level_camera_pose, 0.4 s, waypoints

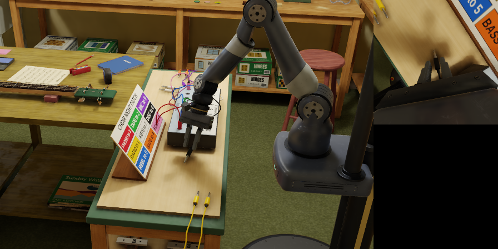R 36 932 1487, -22 90 -38, -91 -5 42, 24. Base. Camera 998, 1 49 87, 100 -2 0
R509733622478590462409495542024 B500500500

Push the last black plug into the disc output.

R509738622481590461410499543024
